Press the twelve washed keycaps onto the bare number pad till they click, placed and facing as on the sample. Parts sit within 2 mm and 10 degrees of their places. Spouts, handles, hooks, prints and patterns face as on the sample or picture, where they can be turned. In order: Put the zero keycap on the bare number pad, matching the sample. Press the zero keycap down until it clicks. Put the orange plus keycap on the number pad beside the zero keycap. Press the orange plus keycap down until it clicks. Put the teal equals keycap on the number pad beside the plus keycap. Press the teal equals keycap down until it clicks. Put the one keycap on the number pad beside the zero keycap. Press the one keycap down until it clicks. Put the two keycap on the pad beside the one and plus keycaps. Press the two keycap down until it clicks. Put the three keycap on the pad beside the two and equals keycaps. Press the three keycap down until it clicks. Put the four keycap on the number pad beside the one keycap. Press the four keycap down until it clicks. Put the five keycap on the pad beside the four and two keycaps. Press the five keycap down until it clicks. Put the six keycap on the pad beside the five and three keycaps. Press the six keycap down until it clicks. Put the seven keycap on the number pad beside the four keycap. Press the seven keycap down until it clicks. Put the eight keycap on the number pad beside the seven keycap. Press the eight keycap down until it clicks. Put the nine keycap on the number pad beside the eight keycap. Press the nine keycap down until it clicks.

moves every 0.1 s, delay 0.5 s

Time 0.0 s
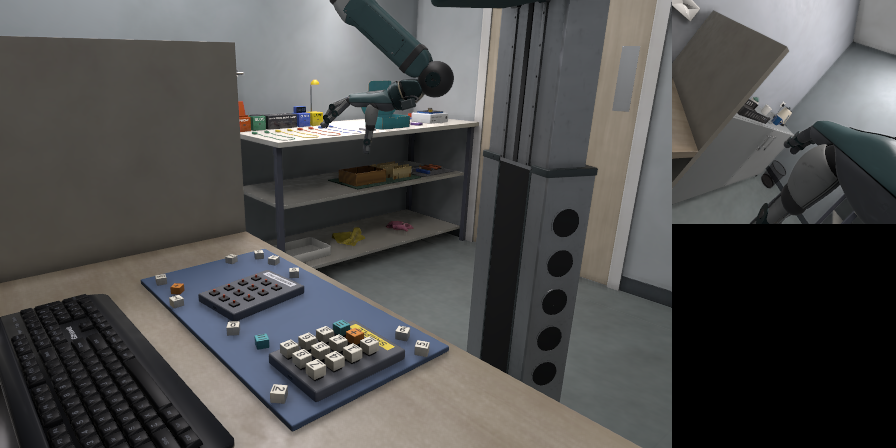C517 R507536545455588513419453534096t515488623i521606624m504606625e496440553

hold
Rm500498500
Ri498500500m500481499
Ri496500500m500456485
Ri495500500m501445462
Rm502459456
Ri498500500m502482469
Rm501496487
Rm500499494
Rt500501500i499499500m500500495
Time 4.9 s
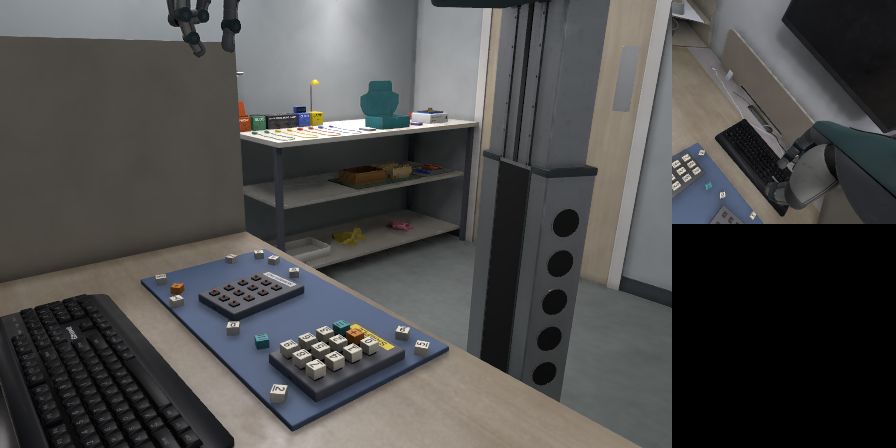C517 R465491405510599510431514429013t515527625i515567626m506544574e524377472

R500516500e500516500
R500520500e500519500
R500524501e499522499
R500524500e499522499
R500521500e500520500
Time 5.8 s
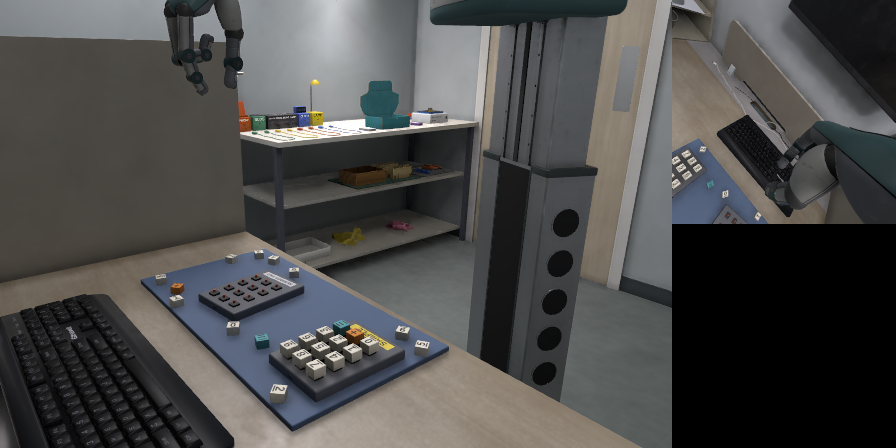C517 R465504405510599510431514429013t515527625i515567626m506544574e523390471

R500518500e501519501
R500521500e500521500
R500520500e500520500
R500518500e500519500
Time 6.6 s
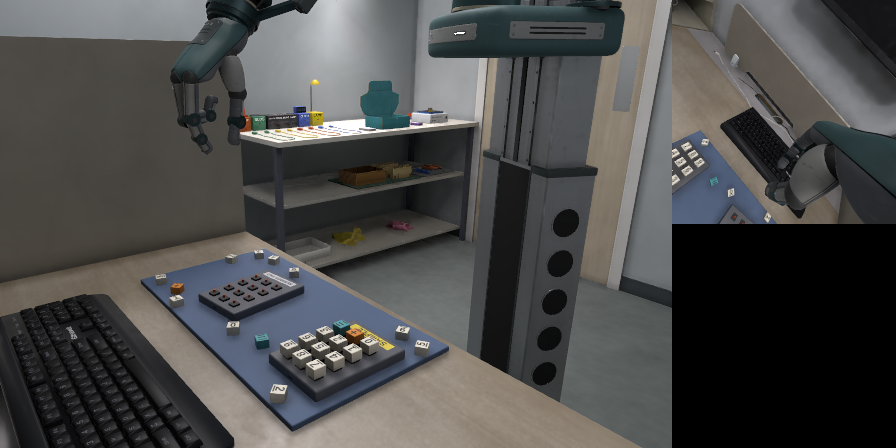C517 R465521405510599510431514429013t515527625i515567626m506544574e523407471

R500520500e500520500
R500520500e500520500
R500519500e500519500
R500519501e500519500
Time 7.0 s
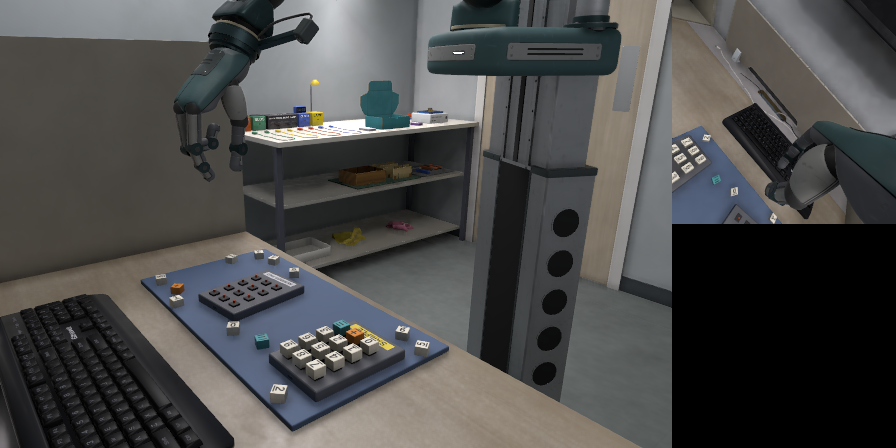C517 R465529405510599510431514429013t515527625i515567626m506544574e523415471

R500518501e501519501
R500521500e500521500
R500520500e500520500
R500520500e500520500
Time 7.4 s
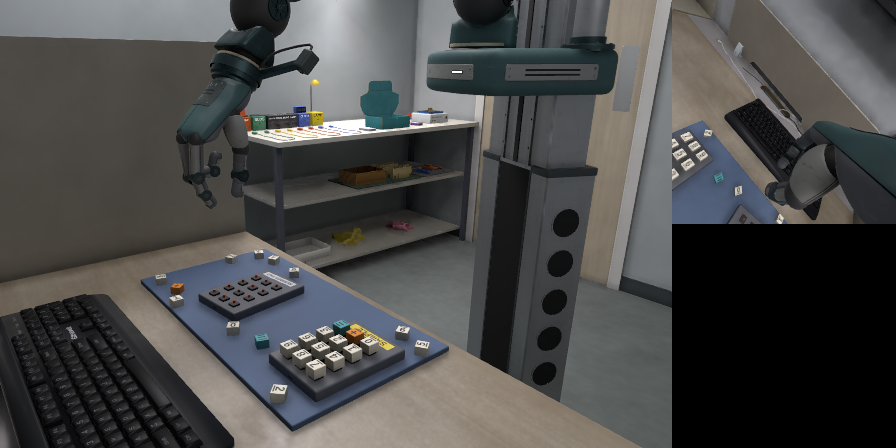C517 R465537405510599510431514429013t515527625i515567626m506544574e523424471

R500519500e500520500
R500520500e500520500
R500520500e500520500
R500521500e500520500
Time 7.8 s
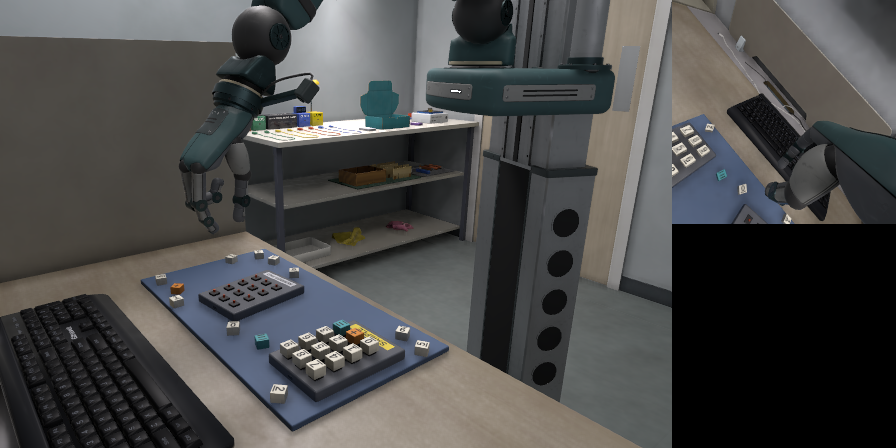C517 R465545405510599510431514429013t515527625i515567626m506544574e523430471

R500518500e500519500
R500518500e500519500
R500518501e501518501
R500516501e501517502
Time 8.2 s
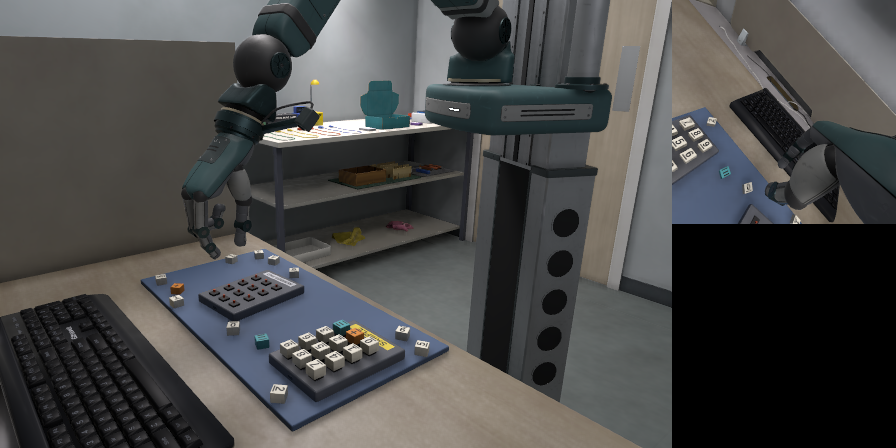C517 R465554405510599510431514429013t515527625i515567626m506544574e523441471

R500510500e502513502
R500506500
hold
R500501500
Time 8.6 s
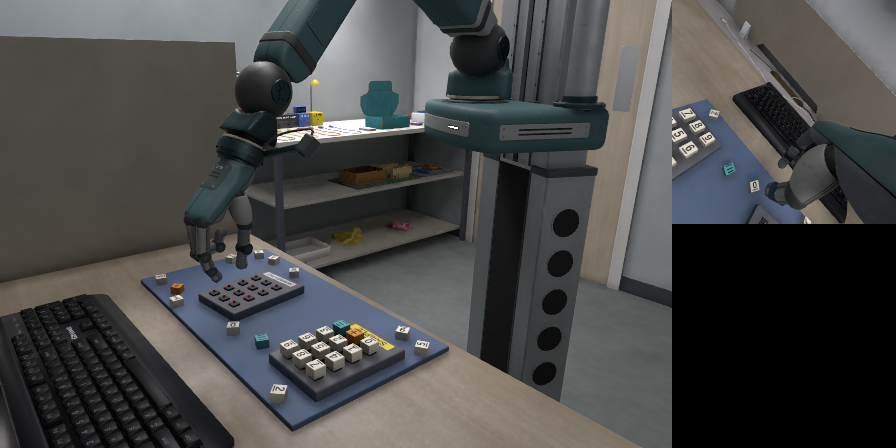C517 R465562405510599510431514429013t515527625i515567626m506544574e523447471

hold
hold
R501502500501497501500
R501504500501494503500
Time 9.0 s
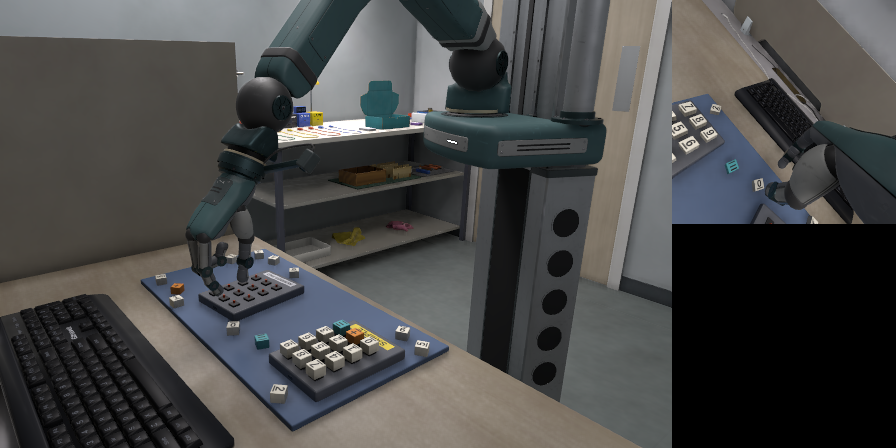C517 R465565405510599510431514429013t515527625i515567626m506544574e524452472

R501507500503488506500
R502510501505482510500
R502513500506475514500
R503516500508471516500
R503517501508473515500
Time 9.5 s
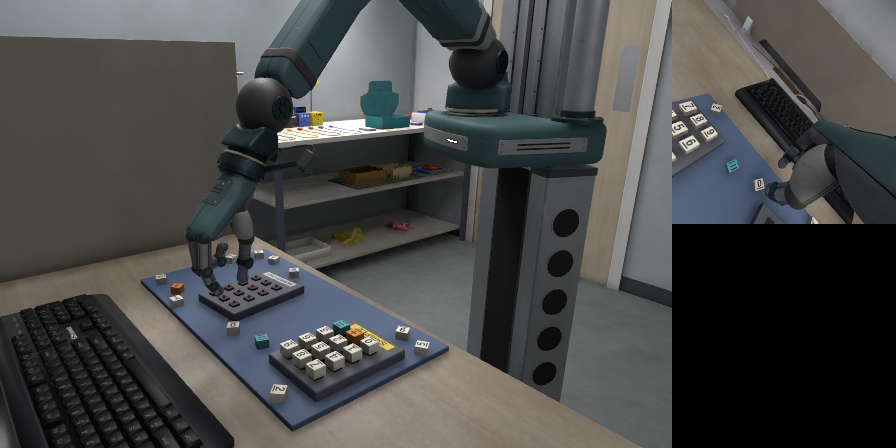C517 R465566405509599511432514428013t515527625i515567626m506544574e524452472

R502516502506479512500
R502515501504486509500
R501513501502491505500
R501508500501496502500
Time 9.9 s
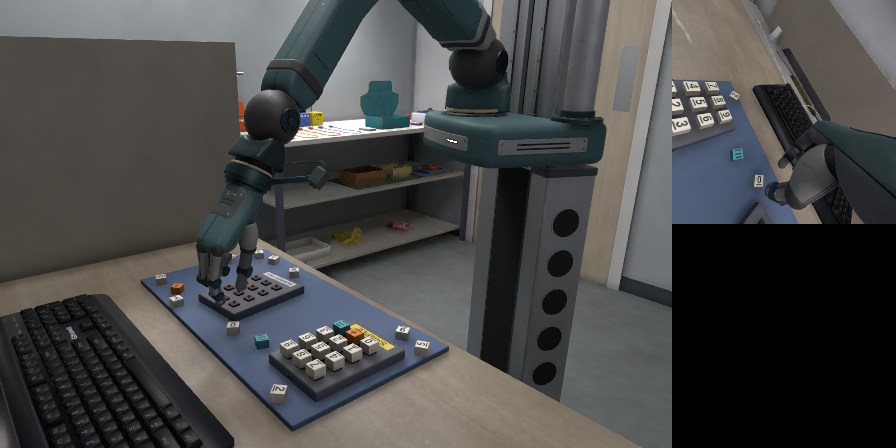C517 R465570405488598518456511411013t515527625i515567626m506544574e524454470

hold
R500499500500500500500
hold
hold
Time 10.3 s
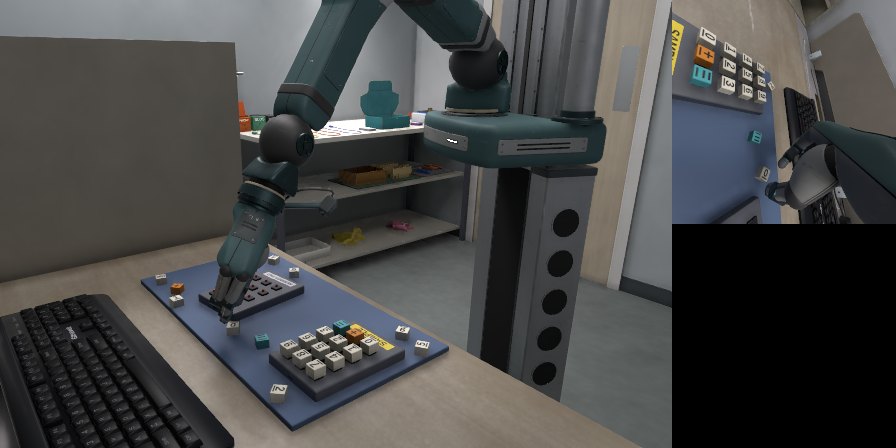C517 R465577406467592520480513403013t515527625i515567626m506544574e524458468

hold
hold
R501503499
R501506499
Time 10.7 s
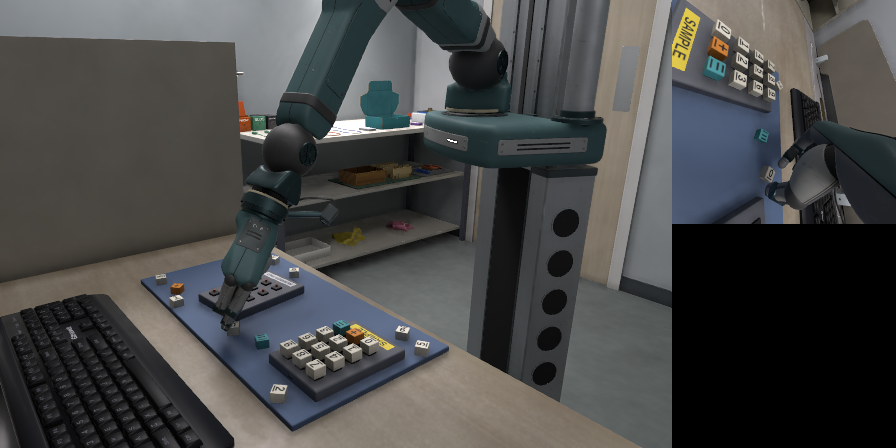C517 R465578406466592520482514403013t515527625i515567626m506544574e524458468

R501507499
R500508500
R500507501
R500505501
R500502500
hold
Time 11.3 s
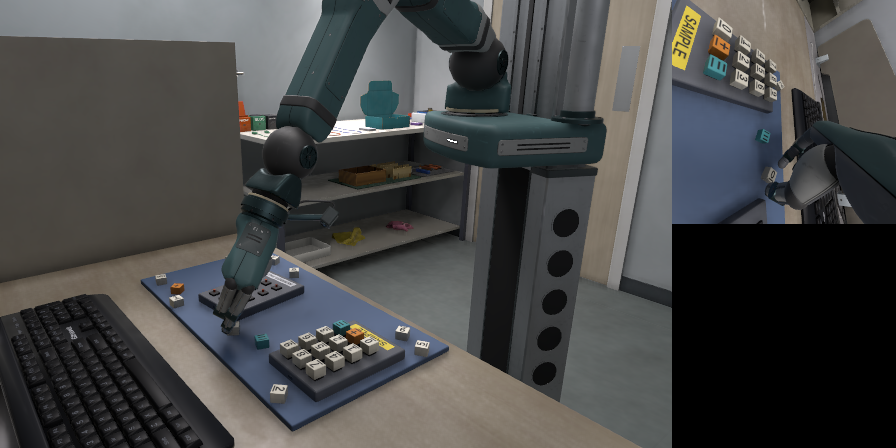C517 R466580406466592519482514403013t515527625i515567626m506544574e523459467

R500502500
hold
hold
Ri500502500
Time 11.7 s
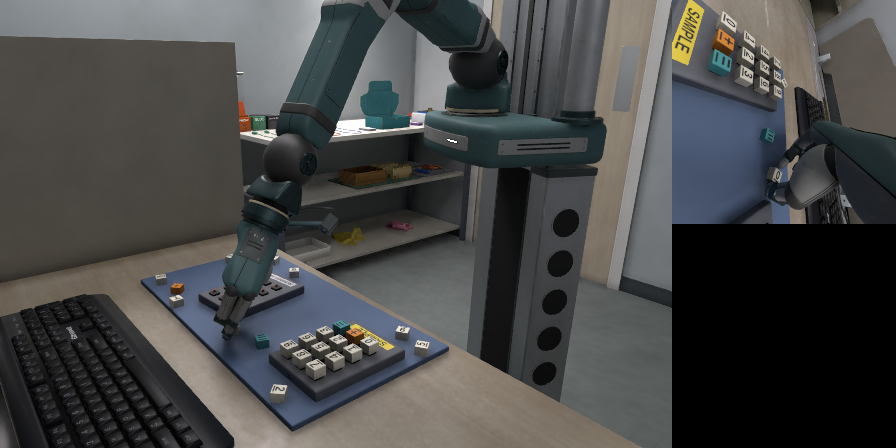C517 R465582406466592519482514403013t515527625i515566625m506544574e523461467

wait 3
R501501501501499500500t500506500i500497501
R501500501
Ri500495500
R500501501500501499500t500505500i501492500
R499500501499507495500t500505500i501492500
R497500501497515490500t500501499i500496499
R496500501495524485500t501502499i501496498m500500498
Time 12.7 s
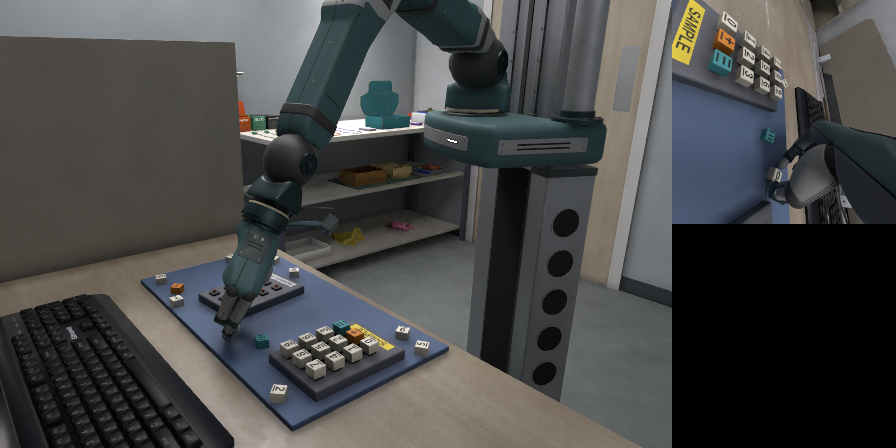C517 R466582406465592519483514403010t515529625i515566626m506544574e523461467

R495500501493531483500m500500497
R495500502490534483500
R495500502489534485500m500500498
R497500502491528488500
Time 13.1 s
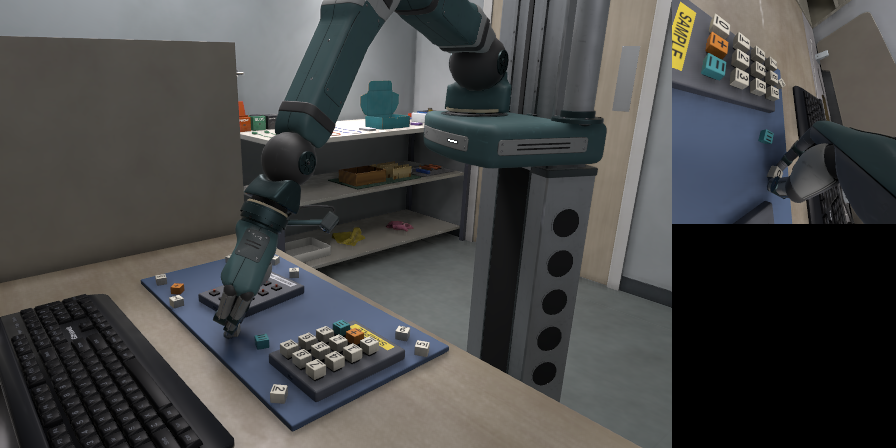C517 R466581406471594520477514404005t515533625i515562627m506543574e523461467

R498500502493520492500
R499500502496511496500
R499500501498504499500
hold
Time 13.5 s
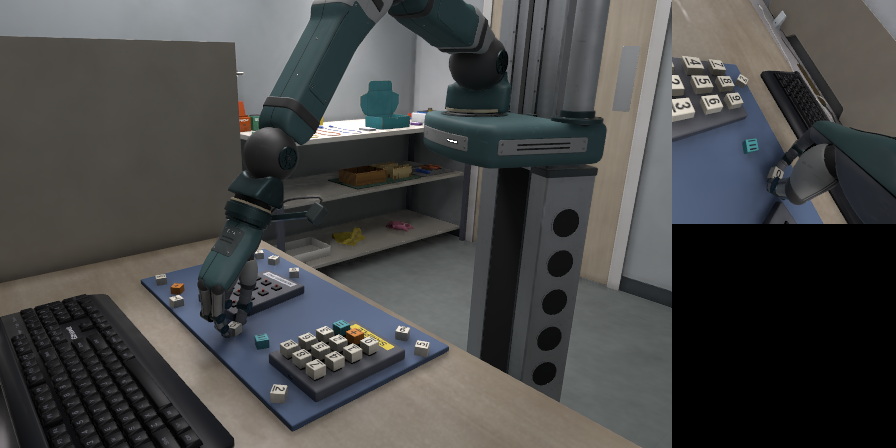C517 R465582406506599512435513425005t515532625i516561626m506544572e520462468

hold
Ri500498499m500500499
R500500500500499500500t500501500i500499500m500500499
Rt500499500i500501500m500500501
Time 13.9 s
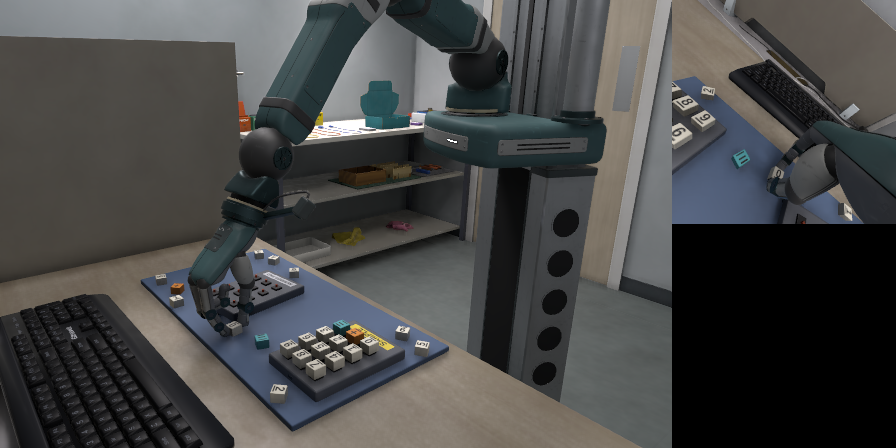C517 R465582406515599503423514438005t516532625i516561626m506544571e520462469

R500499500500499500500t500497500i500503500m500500501
R501499499502495502500t500495500i500505500
R502499498504490504500t500494500i500506500m500500501
R502500498505487505500t500496500m500500502
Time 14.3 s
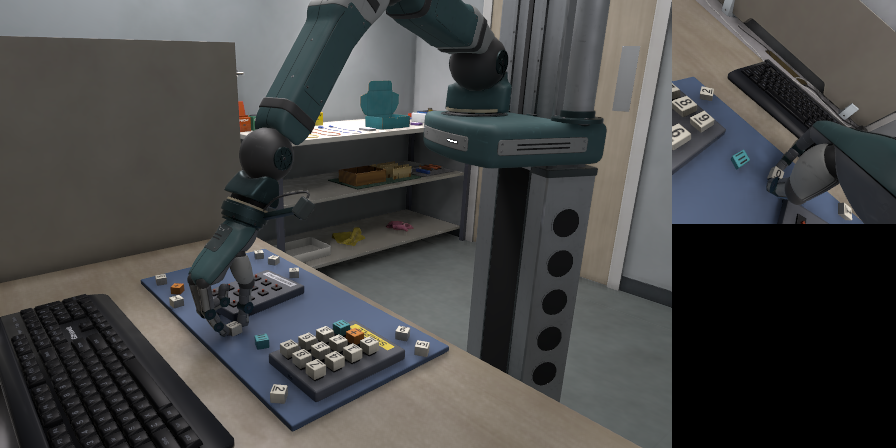C517 R465582406515599503423514437006t516532625i516561625m506544570e520462469

R502500498505487504500t500499500
R501500499503492503500i499500500m500500502
hold
hold
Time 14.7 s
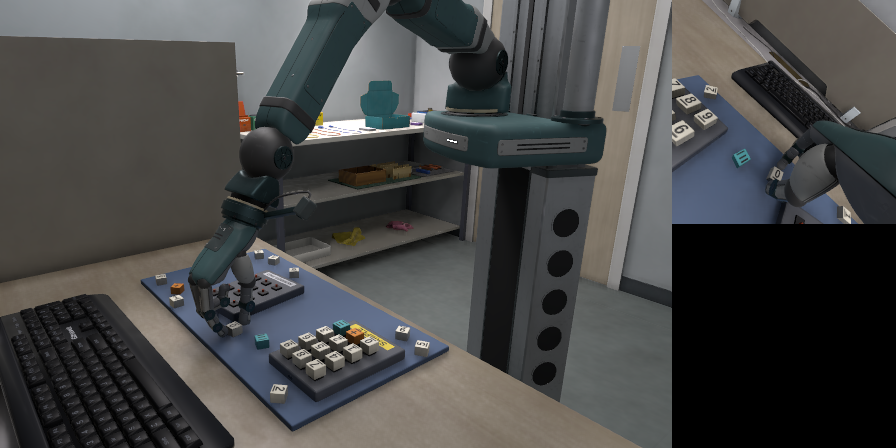C517 R465581406512599507428513432013t515527625i516566626m506544572e520462468

hold
hold
R501500500
hold
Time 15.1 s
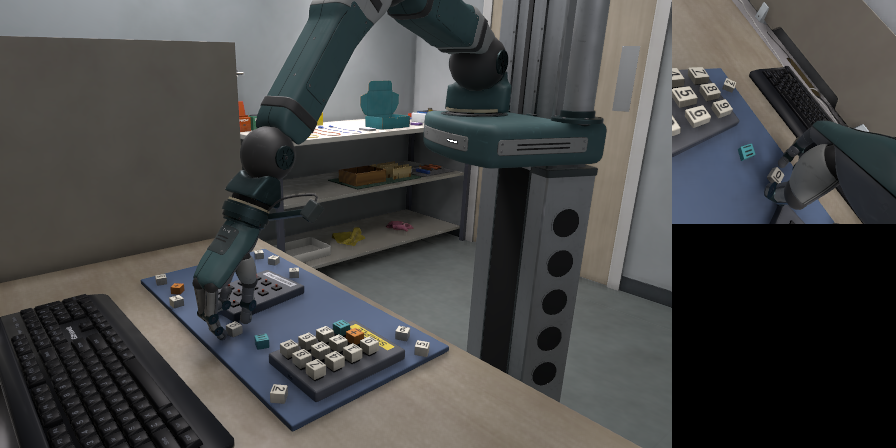C517 R465581405506599513436514424015t515526625i515568626m506544574e520462468

R500500500
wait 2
R499500500499504498500t500505500i500496500
R498501500498507497500t500507500i501494500
R498501500
Rt500506500i501494500
R500500500t499506500i500494500
R500499500t500502499i500497499
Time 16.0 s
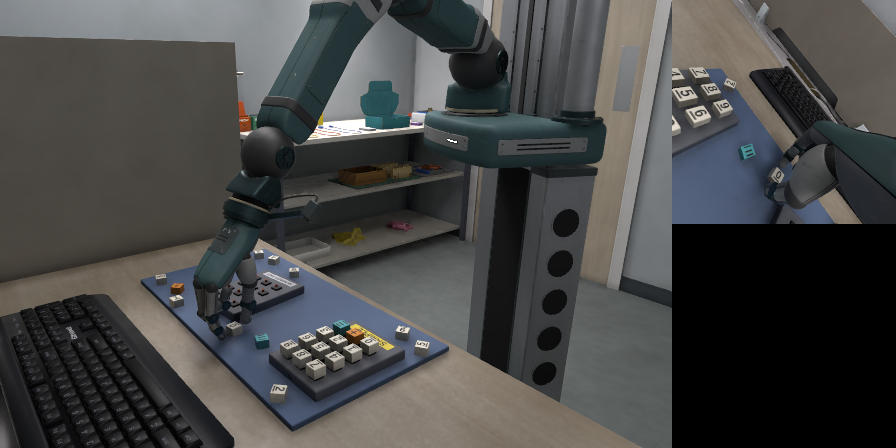C517 R465582405508599512434514426013t515527625i515567626m506544574e520463468

R500497500t500506498i500494498m500500498
R499495501m500500497
R500491501t501508498i501493498m500500497
R500487501m500500497
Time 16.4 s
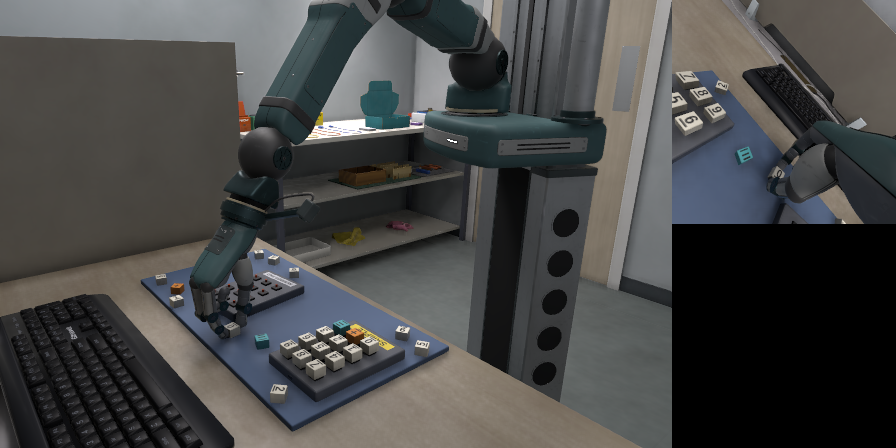C517 R465582405509599510432514428005t515533625i516562626m506544574e520463468

R502482504m500500497
R504480509501501499500
R507485519502501499500m500500497
R511493529503500499500
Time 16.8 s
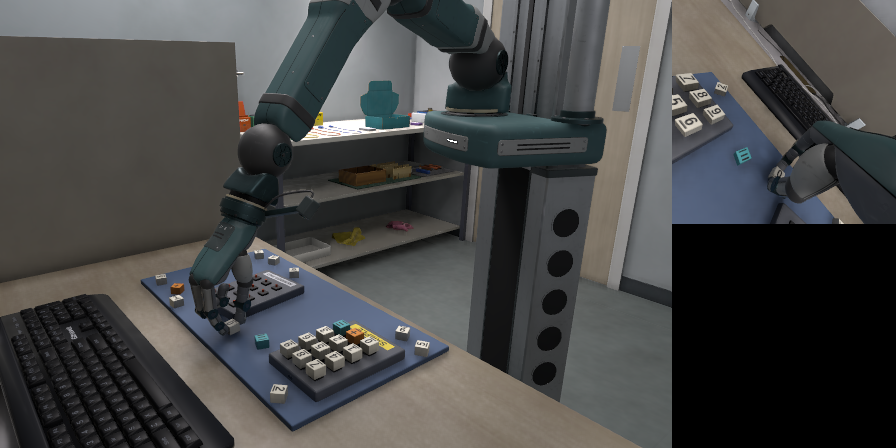C517 R465580405509599510432514428004t515534625i515561626m507544572e520462468

R515498538503500498500
R518500544504501498500
R517501542504501498500
R513502535503501498500
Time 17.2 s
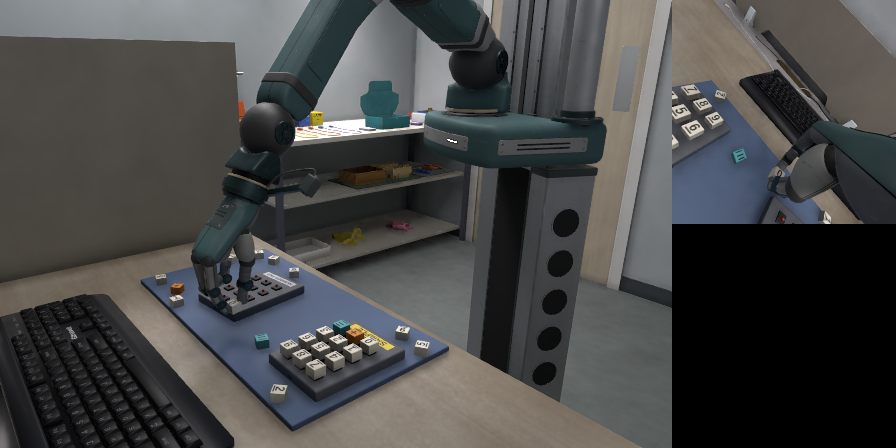C517 R467572409510599511431515429004t515534625i515561626m507544569e522454472

R509504523
R505505514502500499500
R502504507
hold
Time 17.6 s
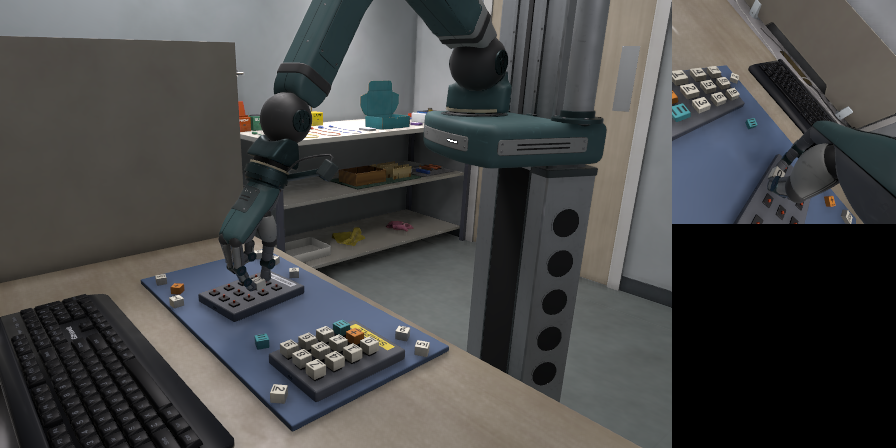C517 R473572424512598515431519430004t515534625i515561626m507544567e524447476

hold
hold
hold
hold
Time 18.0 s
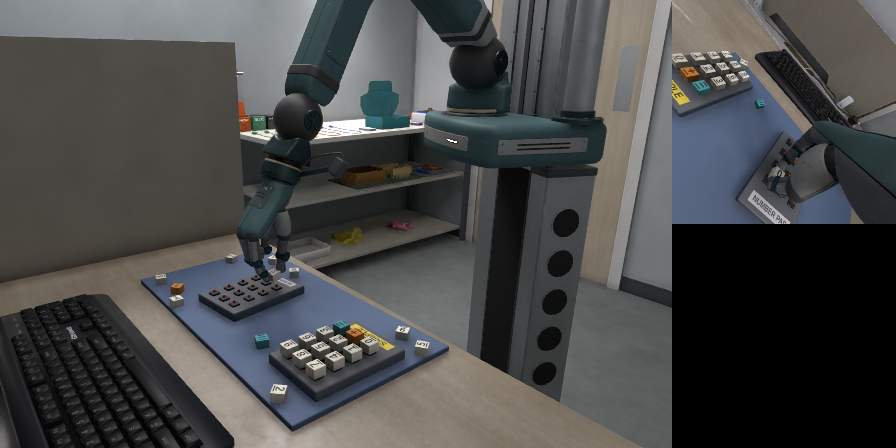C517 R476574433514597518431522431004t515534625i515561626m507544567e524443480

hold
R501502501499501500500
R502504502
R502506501
R501506500
R500506500
R500504500
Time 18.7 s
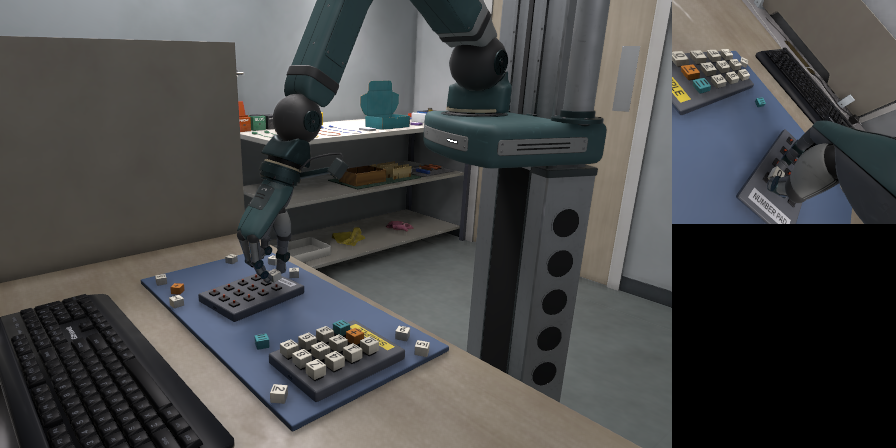C517 R476574433514597518431523431004t515534625i515561626m507544567e524443480

R500502500
hold
hold
Rt500504499i500497499
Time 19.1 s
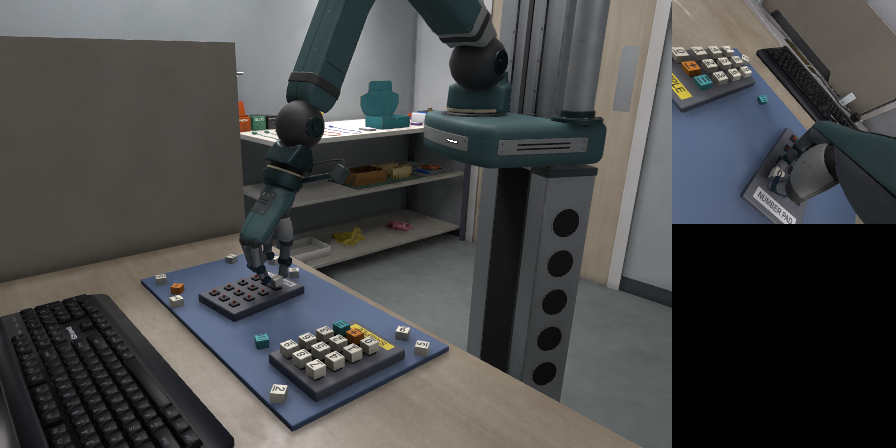C517 R477577434514597517430522432004t515534625i515561626m507544567e523445479

Rt500501500i500501500
Rt500498500i500502500
Rt500496500i500504500
Rt500496500i499504500
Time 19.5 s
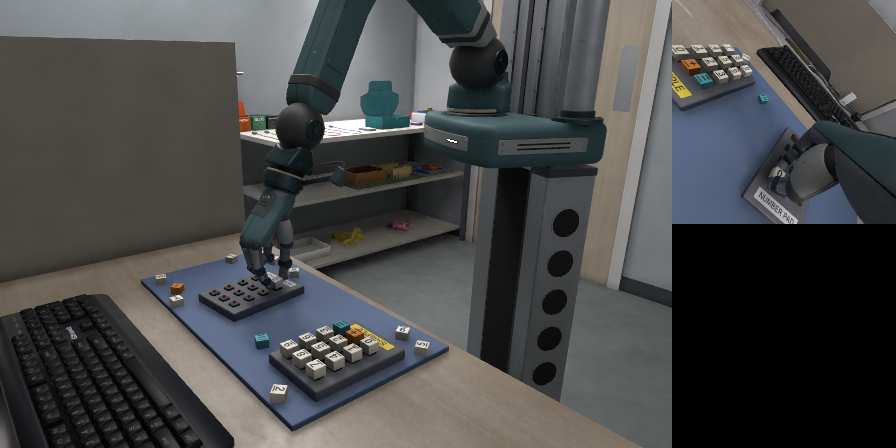C517 R477577434514598517430522432004t515534625i515561626m507544567e523445479

Rt500496500
Ri500501500m500500502
hold
R500499500m500500502
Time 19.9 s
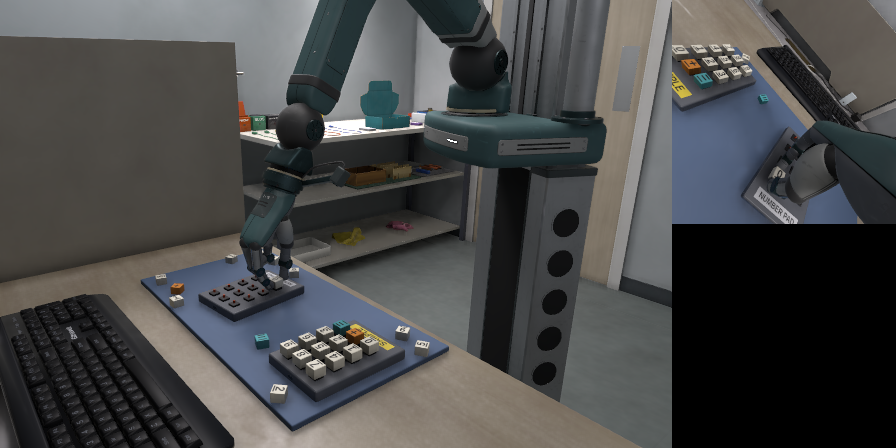C517 R477577434514598517430522432007t515532625i515563626m507544567e523445479

R500497501m500500502
R500494501
R500491500t501501500i500499500m500499503
R500492500m500499503
R500496500m499500502
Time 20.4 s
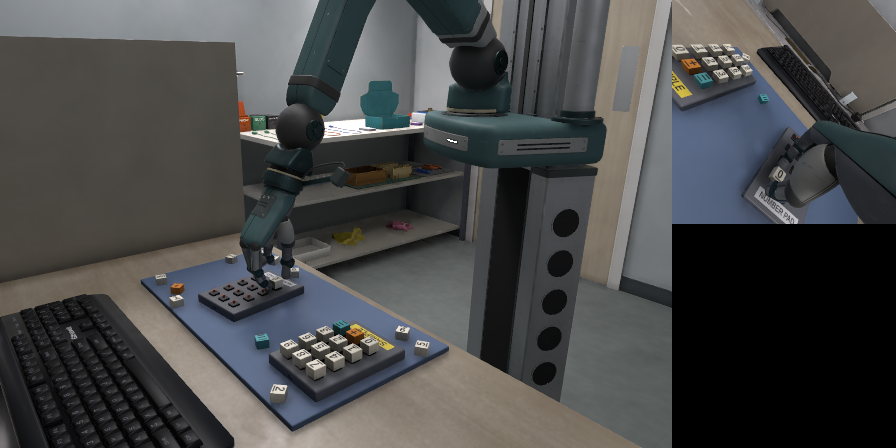C517 R477577434514598517430522432012t515528625i515566626m507544569e523445479

Rm499500502
hold
hold
R496500498496500504500
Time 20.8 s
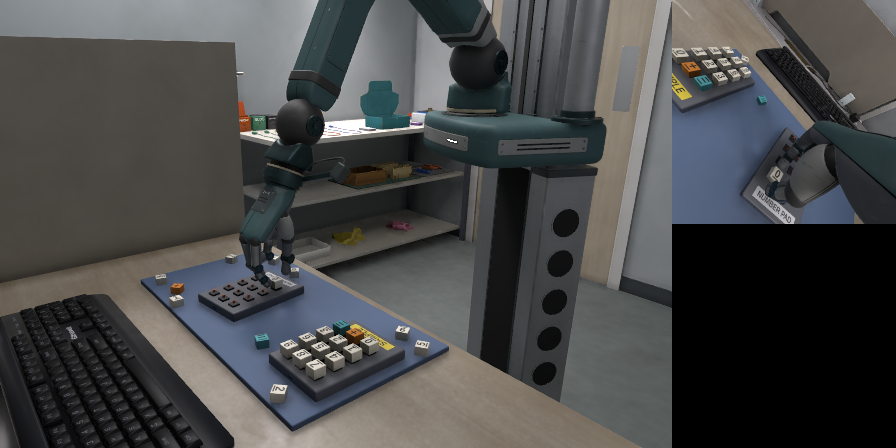C517 R477574434514598517430522432012t515528625i515566626m507543571e524443480

R492499495493501508500
R491500495492501509500
R491501495492500509500
R495505497495500506500
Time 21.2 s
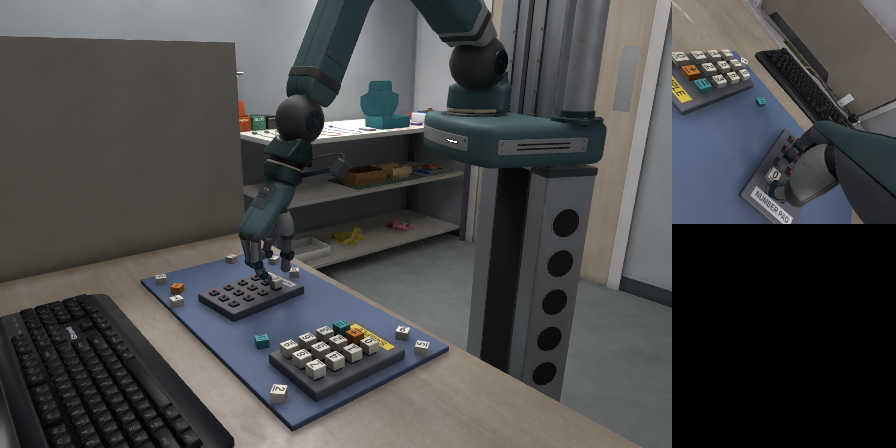C517 R477574434514598517430522432011t516528625i515565626m506543574e524443480

R498509498
R500513500
R500517500t500501499
R501518501t500502499
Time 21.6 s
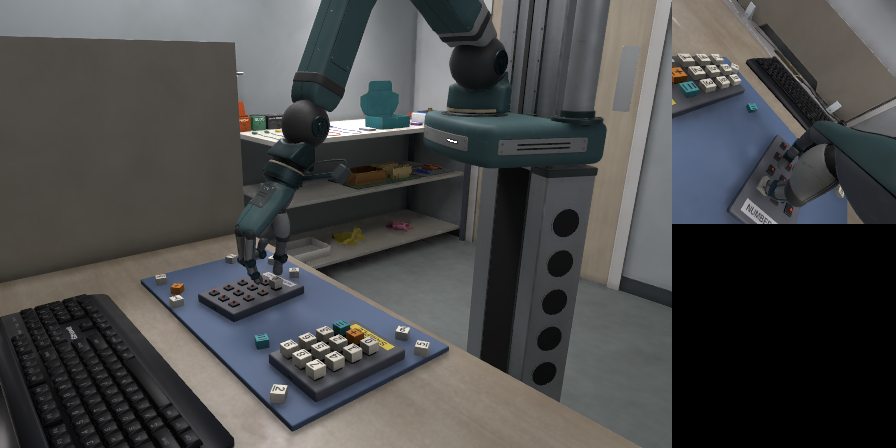C517 R473574431502600507428506431011t516528625i515565626m506543574e524444480

R501518502t500503499
R500513502t501504500
R500506501
R500500501
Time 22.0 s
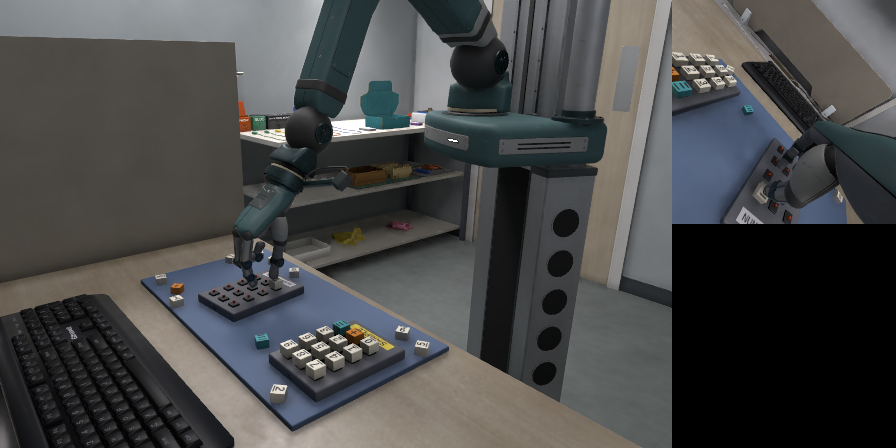C517 R472575431500600505428503431013t515527625i515565626m506543574e523445479

R500494501
R500494500
R500496500t500500501
Rt500499501
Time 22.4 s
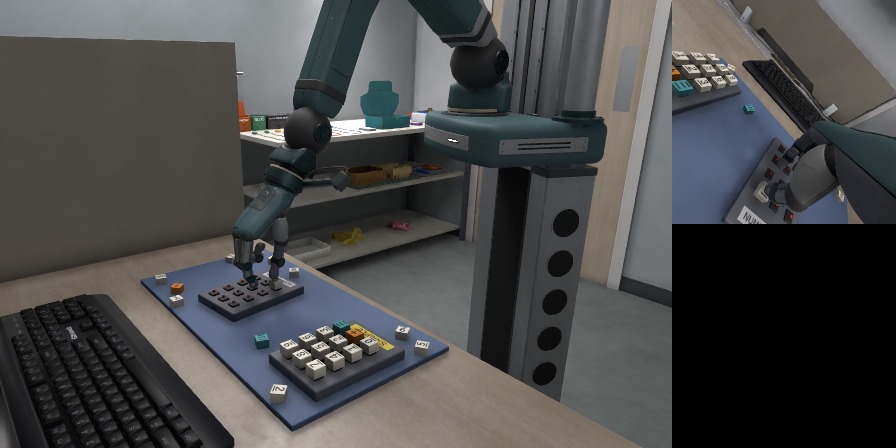C517 R472575431501600506428505431012t515527624i515565626m506543574e523445479

Rt500499500
hold
hold
hold
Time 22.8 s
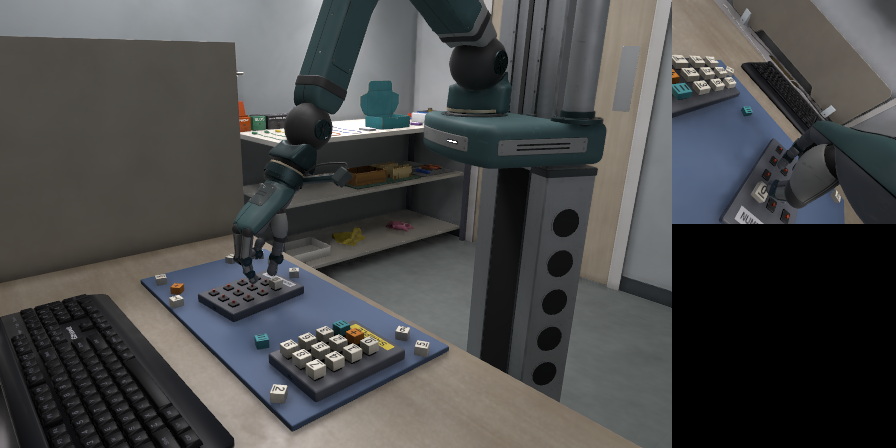C517 R472573431500600505428504431009t515530624i515565626m506543574e524443480

R495497501501498502500t500497500i500502500
R488495502503495503500
R476495504506491506500t500498500
R465497506509486510500
R452499509512481513500
R444500511515478515500
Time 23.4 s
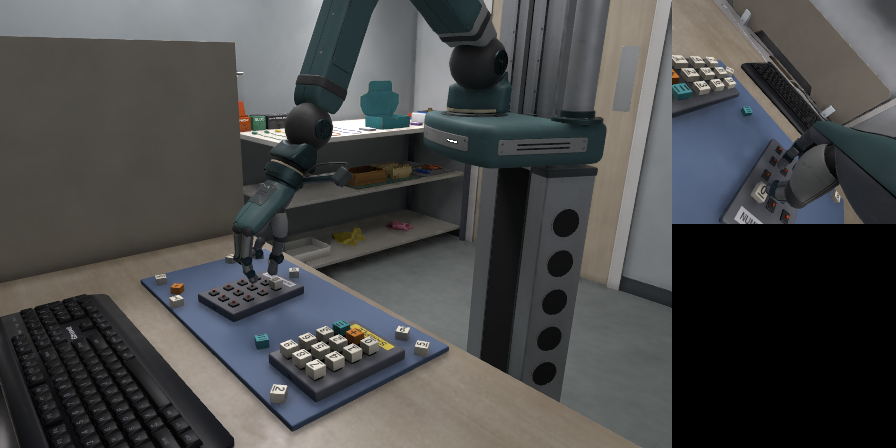C517 R472573431500600505428504430010t515529624i515565626m506543574e524443481

R448503511514480514500
R458505509512483512500
R471513506509488508500
R482520505505493505500
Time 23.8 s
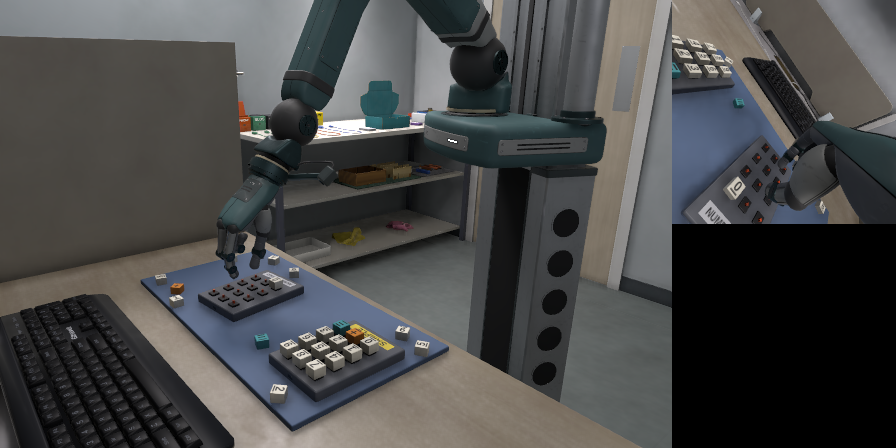C517 R463571433490599513437504422013t515527624i516567626m506543574e521445482

R492520503502497503500
R498514501
R500510500
R500508500500500500500
